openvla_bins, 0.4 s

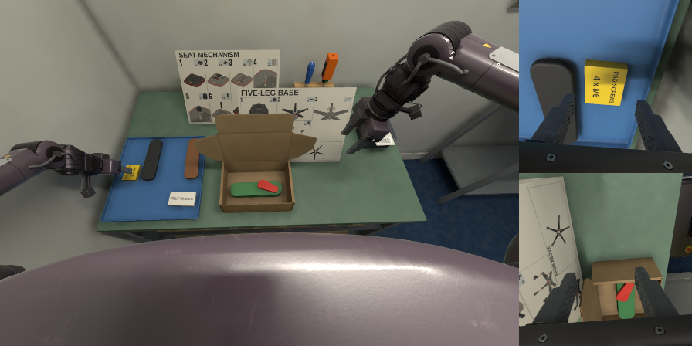R 266 -95 615, -20 45 87, 3 89 -46, 60. L -530 -8 779, 0 12 99, -100 0 0, 63. Base. Camera 1573, 0 -46 -89

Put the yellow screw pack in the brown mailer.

128 128 128 128 128 128 139 128 132 169 128 128 128 146 128 128 128
